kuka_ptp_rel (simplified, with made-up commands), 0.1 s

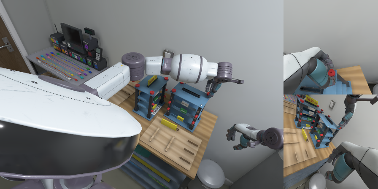R joints 119 59 -111 101 99 -40 -10, 732 -244 197, 1 0 -100, 67 74 1, 31, tips 22 32 153, 33 84 154, 9 83 154. L joints 109 16 -88 71 53 -90 87, 906 13 272, 0 -2 -100, -84 -54 1, 34, tips 21 -31 153, 34 -85 154, 9 -85 155. Torso joints 513. Base. Camera 68 -180 890, 54 51 -67, 72 -69 5

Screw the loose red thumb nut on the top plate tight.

R: GRIP(30.7)
L: PTP_REL {A1 -0.46, A2 -3.15, A3 0.88, A4 -5.11, A5 0.08, A6 -5.29, A7 6.83}
